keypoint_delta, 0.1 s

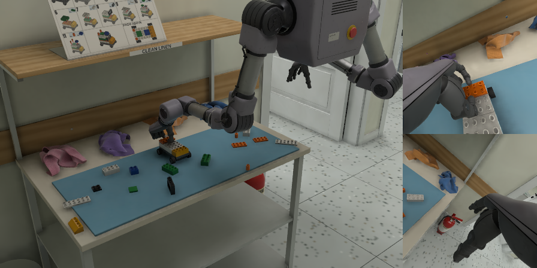R 436 697 1920, 0 100 0, -60 0 80, 96, tips 15 -12 123, 26 105 124, 5 106 125, -16 106 122, -40 102 103. L -163 871 1694, 16 98 14, 72 -2 -69, 15, tips 15 -25 108, 23 -66 109, 5 -45 62, -12 -43 55, -28 -40 50. Base. Camera 935, -1 44 90, 100 1 0

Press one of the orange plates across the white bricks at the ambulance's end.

R500500499 L501504498490500509512500488t500497499i500505498m500500500r500500500l500500500
